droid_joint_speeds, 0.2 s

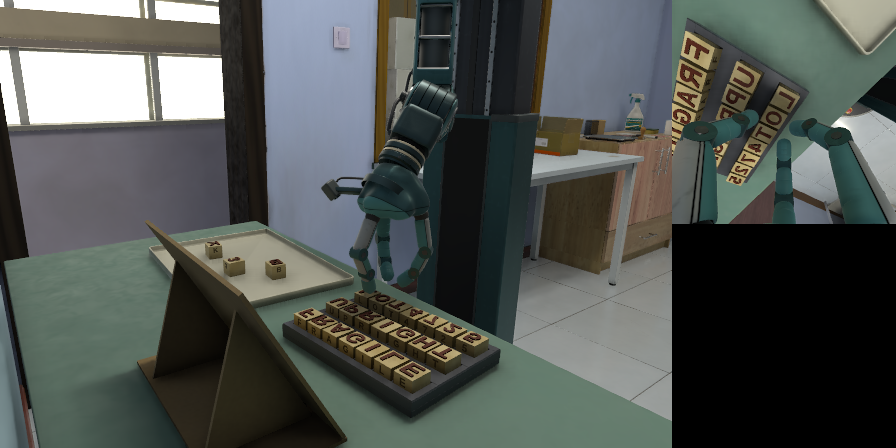R joints -34 5 95 -24 -69 -139, 422 181 69, -1 1 -100, -100 7 1, 34, tips 0 -43 153, 14 8 152, -14 8 153. Torso joints 770. Base. Camera 960 600 332, -69 -68 -27, -70 71 1

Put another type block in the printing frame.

[-0.01, 0.33, 0.13, -0.15, -0.66, 0.04, 0.77, 0.000, 0.000, 0.000, 0.000, 0.000, 0.000, 0.000, 0.000, 0.000, 0.000, 0.000, 0.000, 0.00]
